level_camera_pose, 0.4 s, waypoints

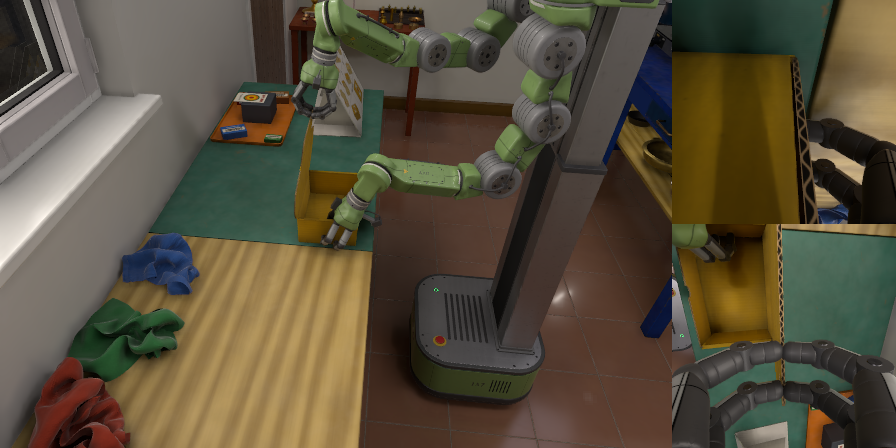R -53 585 1196, -21 98 2, -98 -21 8, 0, tips 19 -8 130, 18 6 130, -18 6 130, -18 -8 131. L -3 868 1024, -46 89 4, -8 0 -100, 5, tips 19 11 128, 18 -10 127, -18 -10 128, -18 11 129. Base. Camera 877, 1 62 78, 100 -2 0
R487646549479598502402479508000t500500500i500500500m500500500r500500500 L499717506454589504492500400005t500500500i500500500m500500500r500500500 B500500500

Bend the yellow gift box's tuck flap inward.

R491650549479598502403479508000t500513490i500480486m500480486r500523483 L499719506452588505491500400000t500496497i500509495m500510495r500488493
